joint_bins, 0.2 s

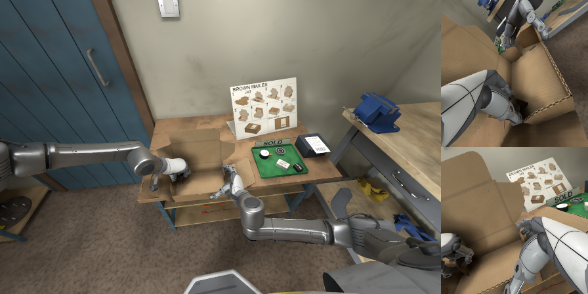R joints 18 40 -71 116 -36 -61 150, 517 -64 57, 48 67 -57, 83 -56 4, 104, tips 7 -24 126, 29 128 125, 6 126 127, -11 126 123. L joints 69 50 -95 92 -104 21 166, 581 96 32, 20 7 -98, -31 95 0, 0, tips 18 -41 121, 20 -55 120, 7 -48 67, -11 -46 60. Torso joints 672. Base. Head -9 46. Camera 129 -14 673, 69 -11 -72, -16 -99 0

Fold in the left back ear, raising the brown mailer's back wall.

127 127 129 126 127 131 129 254 128 128 128 128 128 128 128 128 128 128 128 128 128 128 128 128 129 128 127 0 128 128 128 128 128 128 128 128 128 128 128 128 128 128 128 128 128 128
